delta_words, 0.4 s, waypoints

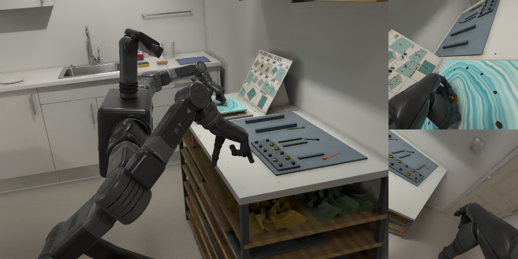R 77 459 940, 0 100 0, 100 0 9, 65, tips 15 -9 124, 15 99 126, 7 44 74, -10 40 66, -21 39 60. L 81 608 1933, 0 100 0, -90 1 43, 10, tips 17 -29 107, 18 -64 109, 7 -45 62, -10 -42 56, -22 -42 51. Base. Camera 645, -3 36 93, 100 7 0

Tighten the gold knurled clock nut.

R right 0 close 1t500500500i500504499m500500499r500500499l500500500 L left 2 down 1 away 1 ccw 31 open 6t500504501i499497499m500500500r500500500l501500500 B500500500
